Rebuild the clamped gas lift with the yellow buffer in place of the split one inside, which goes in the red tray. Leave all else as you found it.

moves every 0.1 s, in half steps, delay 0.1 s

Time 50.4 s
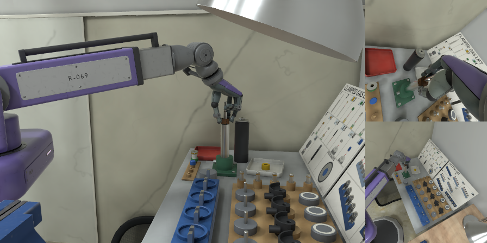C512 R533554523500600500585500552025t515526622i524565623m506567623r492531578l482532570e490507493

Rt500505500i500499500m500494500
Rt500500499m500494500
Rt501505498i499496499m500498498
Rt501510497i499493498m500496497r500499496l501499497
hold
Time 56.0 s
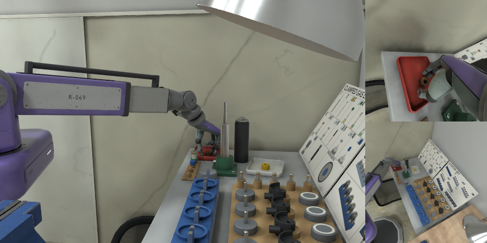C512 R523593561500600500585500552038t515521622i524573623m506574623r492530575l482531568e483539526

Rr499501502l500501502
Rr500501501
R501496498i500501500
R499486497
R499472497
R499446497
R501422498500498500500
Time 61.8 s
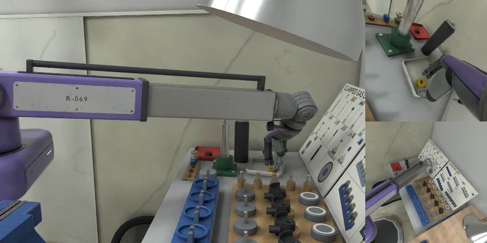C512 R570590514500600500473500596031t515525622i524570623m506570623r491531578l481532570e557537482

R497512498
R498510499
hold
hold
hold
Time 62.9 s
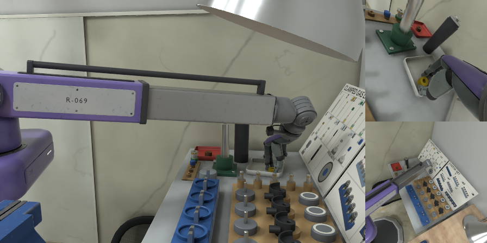C512 R570593514500600500473500596021t515528623i524564623m506564623r491531578l481532570e557540482

Rt501507498i499496500m500498499r500499498l501500499
Rt501511497i499495499m500497498r500499496l502499496
hold
Rt501511497i499494499m500495498r500499496l502499496
Rr500499496l502499496
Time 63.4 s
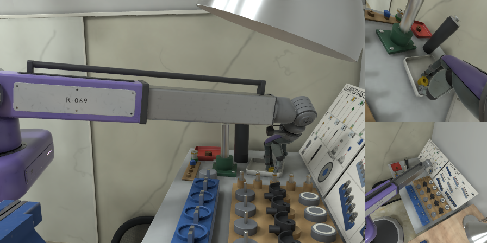C512 R570593514500600500473500596019t515530622i524564623m506564623r491531575l483531567e557540482

Ri499493499r500499496l501499496
Rr500499496l501499496
R499494497t502511497r500499496l501500497
R498486499r500499496l501500497
R496472500500506500500t502512496m500495498r500499496
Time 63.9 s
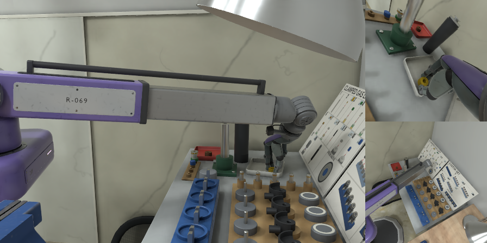C512 R570592514500600500473500596019t515530622i524563623m506563623r491529570l484530560e557539482

R490460501500514500500r500500496l500501498
R486450500500524500500r500500496
R480442502500530500500m499494498r500500496l500501499
R473436502500532500500t503513496
R468434501500534500500t503514496i499493499r500500497
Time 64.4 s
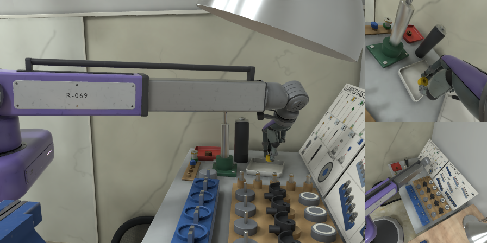C512 R567580515500600500491500600018t515530622i524563623m506563623r492528566l483531557e550530481

R466432502500534500500
R466434502500534500500
R463432503500534500500
R461430501501534498500
R458432502501534498500
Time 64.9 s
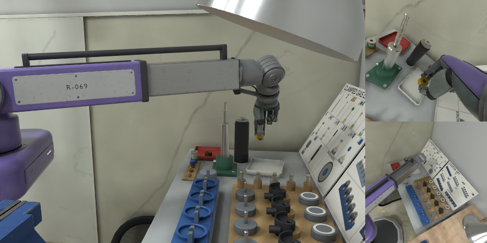C512 R558563516500600500522500598018t515530622i524563623m506563623r492528565l483531556e533515480

R458434502500534500500
R457434504500534500500
R457436504500534500500
R456440505500534500500
R458444507500534500500
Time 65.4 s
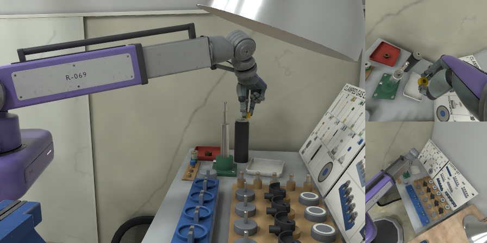C512 R548546517500600500551500586018t515530622i524563623m506563623r492528565l483531556e515501482

R460448508500534500500
R460452510500532500500
R462460511500532500500
R464470512500534500500
R468480513500532500500
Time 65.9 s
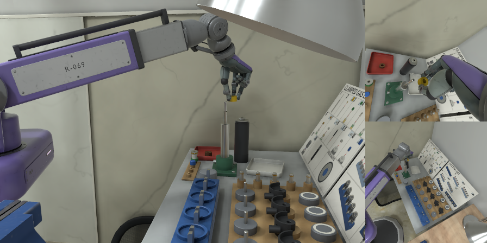C512 R537535520500600500575500567018t515530622i524563623m506563623r492528565l483531556e498491487

R475494513500528500500
R486502510500518500500
R493506503500508500500
R498506499
hold
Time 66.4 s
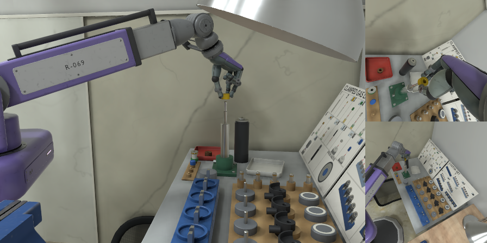C512 R533534523500600500585500552018t515530622i524563623m506563623r492528565l483531556e490490493

hold
hold
R498504496
R498512496
R498518496
R498526499
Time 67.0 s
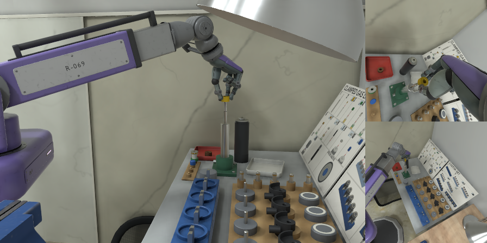C512 R533537522500600500585500552018t515530622i524563623m506563623r492528565l483531556e490492493

R498542499
R499560497
R499562497
R499554497
R497536498
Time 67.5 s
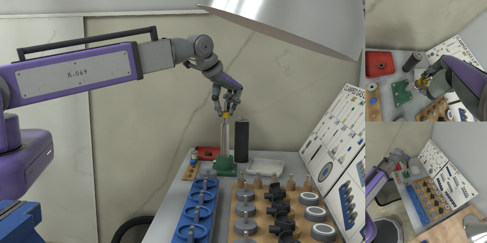C512 R533550523500600500585500552018t515530622i524563623m506563623r492528565l483531556e490502493

R498518496
R499504497
R499502497
hold
hold
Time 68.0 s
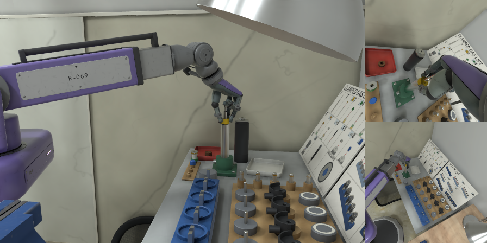C512 R533554523500600500585500552019t515530622i524563623m506563623r492528565l483531556e489507493

Rt501510497i499494499m500496499
Rt500504499i500498500m500499500r500500499
Rt500499500i500501500m500501500r500499500l499500500
Rr499500500l500500499
Rt500499500i500501500r500500499l501500500
Rt500499500i500501500m500501500r500501500l501500500
Rt500497500i500504500m500503500
Rt500494500i499507500m500508500r500500503l500500502
Rt500493500i499509500m500509500r500500503l500500508
Ri500506500m500506500r500502509l500499509
Rt500498500l499501507
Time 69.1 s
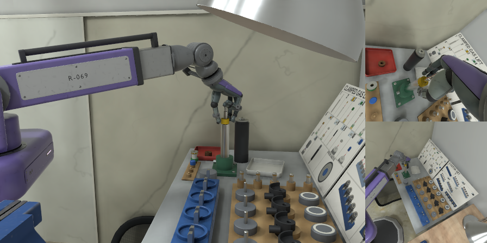C512 R533554522500600500585500552037t515522622i523573623m506573623r492528569l483531560e489507493

Rr499502506l500501504
Rl500501502
Rr500501503l500501505
hold
Rl500501502
Rl500500502
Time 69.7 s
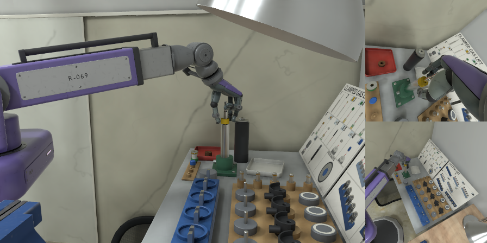C512 R533554523500600500585500552039t515521622i524575624m506574623r492531578l482532569e489507493

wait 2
R498486499
R498474499
R499452497
R499434497t500501500i500499500
R499426497
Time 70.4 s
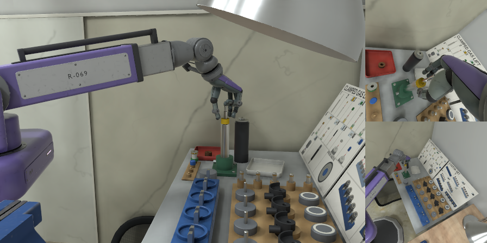C512 R533549523500600500585500552039t515521622i524575624m506574623r492532578l482532570e489503493

R498434499
R495452504
R488472511500498500500
R476492530500496500500
R462510545500492500500
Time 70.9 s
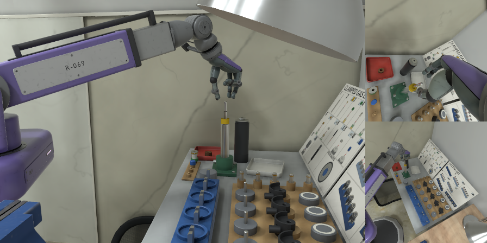C512 R532535524500600500585500553038t515522622i524574624m506574623r492532578l482532570e489491494

R452536553500490500500
R448558552502488501500
R449576543502488501500
R452586531500490500500
R457594520500490500500
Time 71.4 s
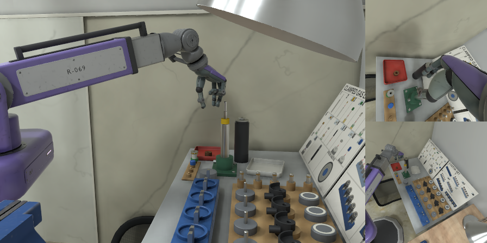C512 R521546537500600500580500560038t515522622i524574624m506574623r492532578l482532570e480500503

R460598510502492501500
R465596504502494501500
R471592498501494498500
R477576495
R484558495500498500500
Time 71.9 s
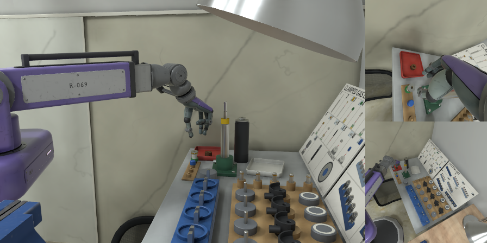C512 R511571540500600500576500565038t515522622i524574624m506574623r492532578l482532570e472521503

R492534495
R498516496
hold
hold
hold
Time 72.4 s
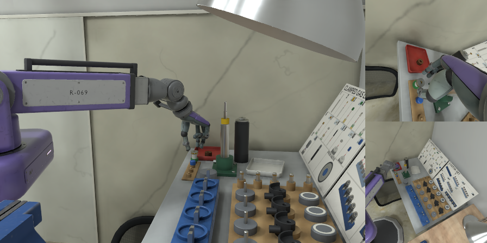C512 R509581539500600500575500566038t515522622i524574624m506574623r492532578l482532570e471528502

R498504499
R500514500
R501528498
R499538497
R499538497
R498530499
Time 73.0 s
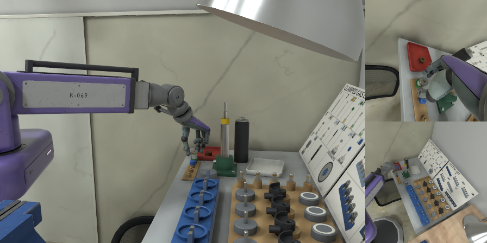C512 R509586539500600500575500566038t515522622i524574624m506574623r492532578l482532570e471533503

R499518497
R499510497
hold
hold
hold
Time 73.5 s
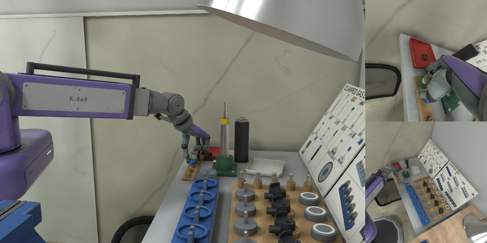C512 R509591539500600500575500566038t515522622i524574624m506574623r492532578l482532570e471537503

Rt500505500i500491500m500496500
Rt500506500i500489500m500495500
Rt500506500i500489499m500495500
Rt500505500i500492499m500495500
Rt500505500i500499500m500495500
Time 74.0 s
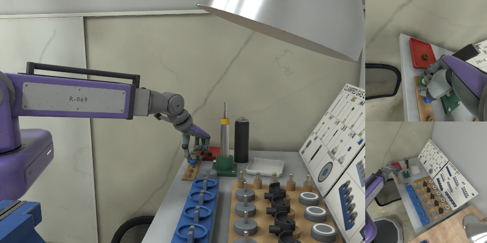C512 R509591539500600500575500566024t515527622i524563623m506569623r492532578l482532570e471537503

Rt500500499m501495500
Ri499500500m501495500
Rt500503499i499498500m500499500
Rt500508498i499496499m500498498r500500499l500500499
Rt501513497i499493499m499496498r500499496l501500497
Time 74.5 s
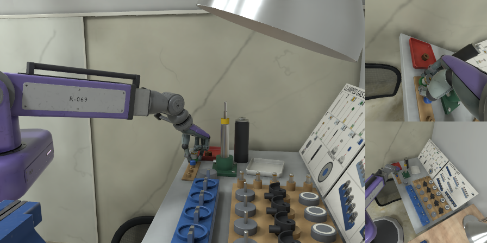C512 R509591539500600500575500566021t515528622i524564623m506564624r492532578l482532570e471537503

Rt501515496i499492498m500494497l502499496
Rt502513496r500499496l502499496
Rr500499496l502499496
Rr500499496l501499496
Rt501513496r500499496l501499496
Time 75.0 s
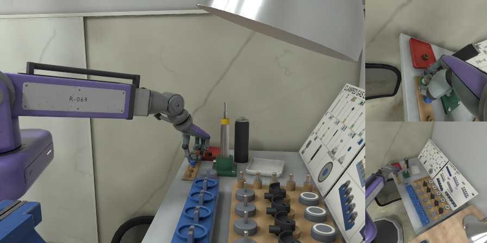C512 R509591539500600500575500566019t515530622i524563623m507564622r492530573l484531564e471537503

Rr500499496l501500496
Rr500499496
R500494500m499494498r500499496l500500498
R500486500r500499496l500500498
R500468500
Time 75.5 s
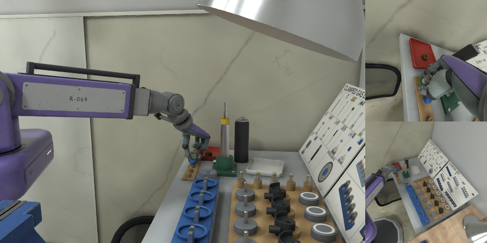C512 R509591539500600500575500566019t515530622i524563623m506564622r492529568l484530559e471537503

R502446501r500500496l500501499
R508424505
R516408508502502501500
R525394506502504501500
R531390500500506500500
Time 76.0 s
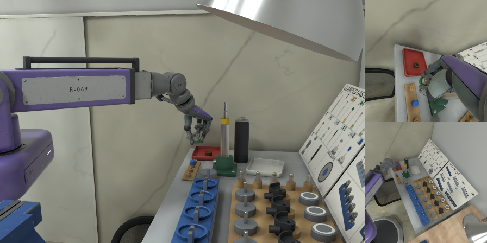C512 R511573541500600500576500565019t515530622i524563623m506564622r492528565l483531557e473525504

R536390492500508500500
R540394482500508500500
R545400470500510500500
R548408457500512500500
R550420447500512500500
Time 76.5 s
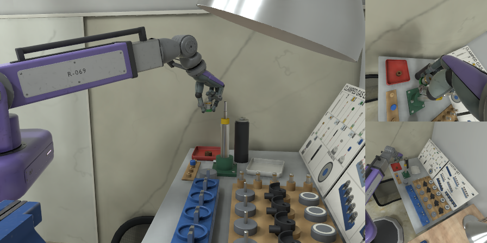C512 R522546537500600500580500559019t515530622i524563623m506564622r492528565l483531557e480502504

R547442440500510500500
R541464443500510500500
R530486453
R518500469498504499500
R507506485
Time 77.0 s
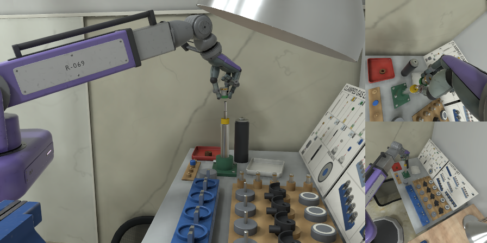C512 R532535524499600500585500553019t515530622i524563623m506564622r492528565l483531557e489491494

R502506494
hold
hold
hold
R497504498
R498510496
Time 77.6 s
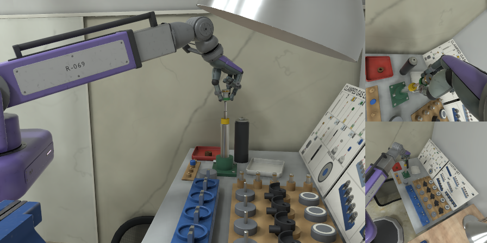C512 R533537523500600500585500552019t515530622i524563623m506564622r492528565l483531557e490492493

R498516496
R499520497
R498524499
R498526499
R499524497
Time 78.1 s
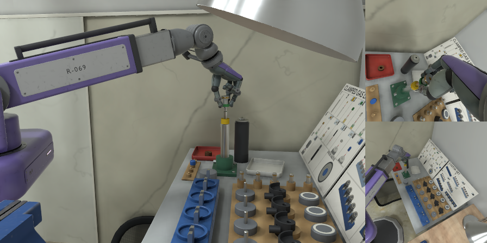C512 R533542523500600500585500552019t515530622i524563623m506564622r492528565l483531557e490496493

R499522497
R499526497
R498530499
R499524497
R498516496
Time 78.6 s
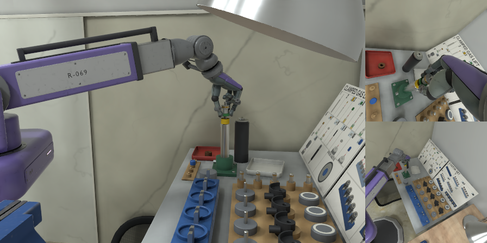C512 R533550523500600500585500552019t515530622i524563623m506564622r492528565l483531557e489503493

hold
R499500497
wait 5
R499500497
hold
hold
Rt500509498i499493499m500496499
Rt500503500i500498500m500499500
Rt500499500i500501500m500501500r500500501
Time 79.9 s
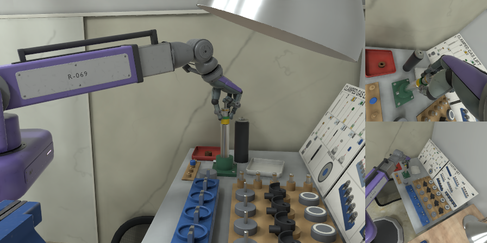C512 R533551523500600500585500552019t515530622i524563623m506564623r492528565l483531557e489505493

Ri500501500r500500501
Rm500501500r500500499
Rt500499500i500501500m500501500r500500499
Rt500497500i500506500m500503500
Rt500493500i499506499m500507500r500500503l500500503
Ri499507500r499501506l499500505
Rm500505500l499501509
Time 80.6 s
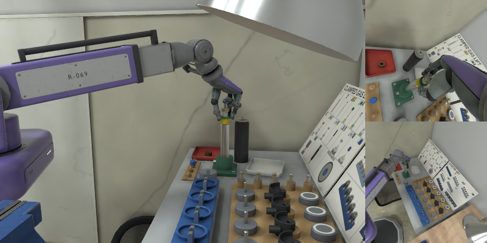C512 R533552523500600500585500552032t515524622i524570623m506570623r493528567l483531559e489505493

Rl500501506
Rr500501503
Rr500501503l500501502
Rr500501503l500501502
Rr500501503l500501502
Rr500501503l500501502
Rl500500504
R499496497i500501500
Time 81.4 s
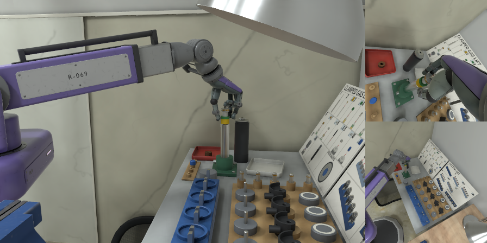C512 R533552523500600500585500552038t515521622i524573623m506574623r492531577l482533568e489505493

R499488497t500496500i500504500m500504500
R498474499t500493500i500508500m500508500
R498454499t500490500i500510500m500510500
R499438497t500492500i500508500m500508500
R499434497
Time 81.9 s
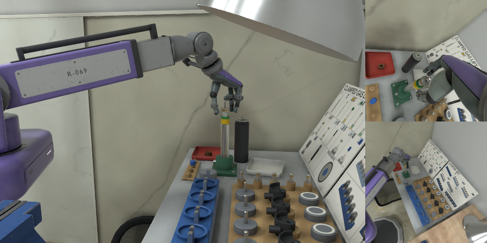C512 R533545523500600500585500552055t515513622i524583623m506583623r492531578l482532570e489501493

R500440500
R500456512
R506474525500502500500
R514494545
R526512564
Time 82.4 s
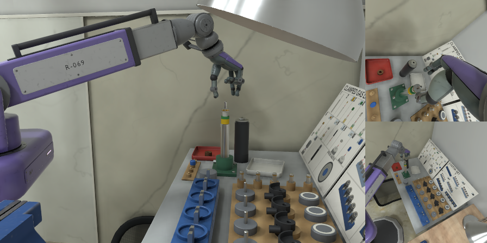C512 R534534526500600499586500552061t515510622i524586623m506585623r492531578l482532570e491490496

R540532571
R549548569
R552556559
R552560549
R541554536503498499500
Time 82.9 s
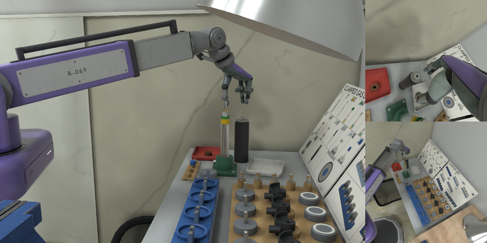C512 R546545544499600499586501552061t515510622i524586623m506586623r492531578l482532570e502497512

R527544522
R512526507
R503514499
R499504497
hold
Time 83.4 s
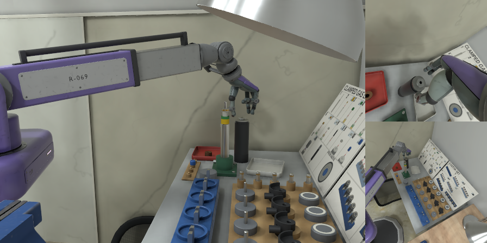C512 R551554548499600500585501552061t515510622i524586623m506586623r492531578l482532570e508506517

hold
hold
R498506499
R498518499
R498530499
R499534497
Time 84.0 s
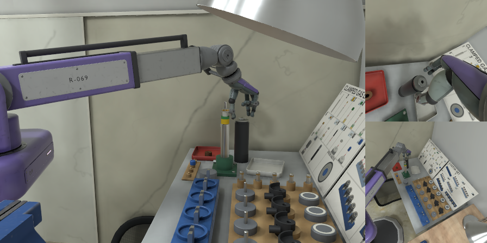C512 R551556549500600500585500552061t515510622i524586623m506586623r492531578l482532570e508507517

R499526497
R498516496
hold
R498500499
R498498499
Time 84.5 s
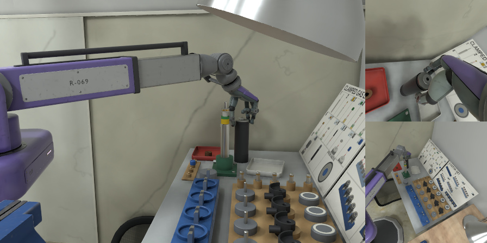C512 R551562548500600500585500552061t515510622i524586623m506586623r492531578l482532570e508513517

hold
Rt500503500i500503500m500498500
Rt500506500i500500499m500495500
hold
Rt500503500i500497500m500495500
Ri500494500m500495500
Ri500493500m500495500
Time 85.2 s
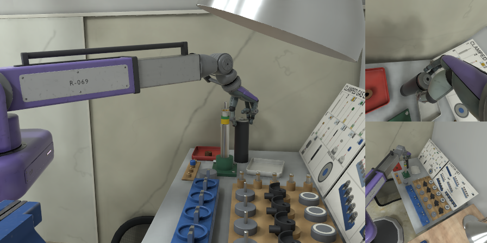C512 R551562549500600500585500552053t515515622i524585623m506580623r492531578l482532570e508513517

Rm500498500
Rt500502500i500494500m501500500
Ri500495500
Rt500503500i500500501
Rt500503499i500498500m500497499
Rt501510498i499494500m499493499r500499496l501500498
Rt501516496i499490498m499489497l502499496
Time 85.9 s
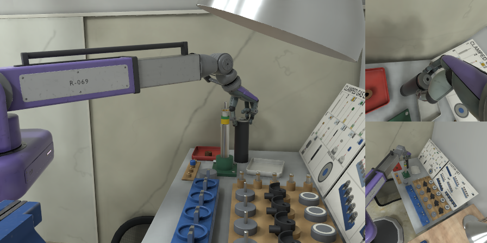C512 R551562549500600500585500552046t515517622i524577623m507578623r492531578l482532570e508513517

Rt501516496i499490499r500499496
Rt502518496i499489499m500488498r500499496l502499496
Ri499489499m500489498r500499496l501499496
Rr500499496l501499496
Rt501519496r500499496l501499496
Rr500499496l501500497
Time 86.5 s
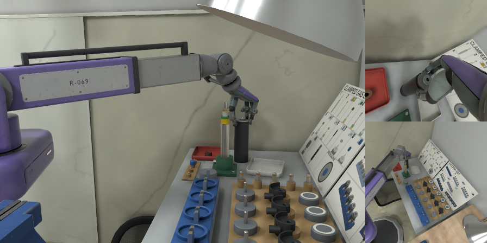C512 R551562549500600500585500552043t515518622i524575623m506576623r492529570l483530562e508513517

R499496497r500499496l501500497
R499490497r500499496
R498480496
R495460497r499500497l500501499
R493440493
R492416490
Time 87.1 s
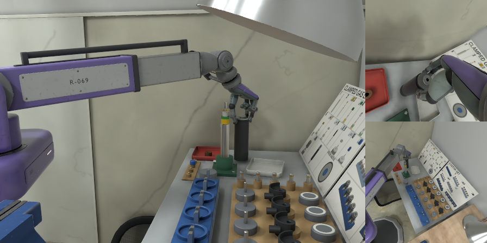C512 R551559548500600500585500552043t515517622i524575623m506576623r492528566l484530558e508510516

R490402486r500501497
R486394484
R484392480
R483390475
R480394471
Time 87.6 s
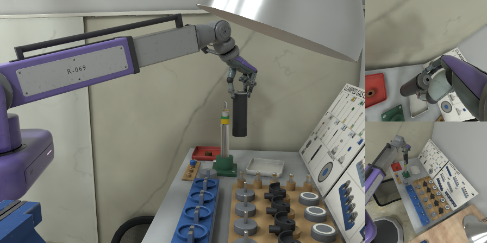C512 R548535545500600500585500552043t515517622i524575623m506576623r492529564l483531557e505490514

R476396466
R472400461
R467408451
R463420443
R459442441
